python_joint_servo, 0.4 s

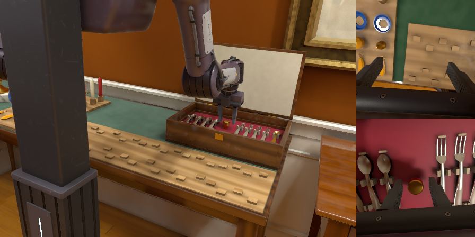R joints 12 5 -2 77 -24 -80 26, 536 -226 92, 14 -2 -99, -1 -100 2, 44. L joints -27 -4 18 131 37 -97 -53, 296 362 205, 14 5 -99, 3 -100 -5, 110. Torso joints 918. Base. Camera -523 -509 495, 84 40 -36, 44 -89 5
right.servo_j([0.211, 0.093, -0.027, 1.339, -0.427, -1.390, 0.445])
right.gripper.move(0.044)
left.servo_j([-0.466, -0.070, 0.312, 2.287, 0.651, -1.692, -0.920])
left.gripper.move(0.110)
torso.move(0.918)
base.move(0.000, 0.000, 0.000)

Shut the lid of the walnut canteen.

right.servo_j([0.188, 0.040, 0.064, 1.591, -0.481, -1.479, 0.419])
right.gripper.move(0.084)
left.servo_j([-0.466, -0.069, 0.311, 2.287, 0.651, -1.692, -0.918])
